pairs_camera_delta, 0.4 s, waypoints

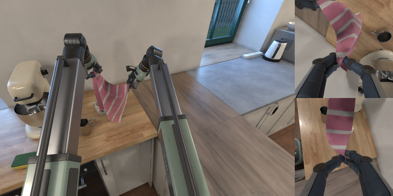R -97 -71 859, -52 54 66, -22 -83 51, 0, tips 0 -6 146, 12 4 148, -12 4 148. L -271 -119 771, -6 32 94, -59 75 -29, 0, tips 0 4 143, 12 -6 145, -12 -6 145. Camera 745, 0 -78 -63

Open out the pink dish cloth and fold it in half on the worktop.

R: position x=+11 y=-46 z=+20 rotation rx=+10.1 ry=+9.0 rz=-9.3 thumb thumb_x=+0 thumb_y=+16 thumb_z=-8 index index_x=+0 index_y=-13 index_z=-6 middle middle_x=+0 middle_y=-14 middle_z=-7 | L: position x=-15 y=+11 z=+25 rotation rx=+3.0 ry=-9.9 rz=-28.7 thumb thumb_x=+0 thumb_y=-6 thumb_z=-3 index index_x=+0 index_y=+7 index_z=-3 middle middle_x=+0 middle_y=+7 middle_z=-3
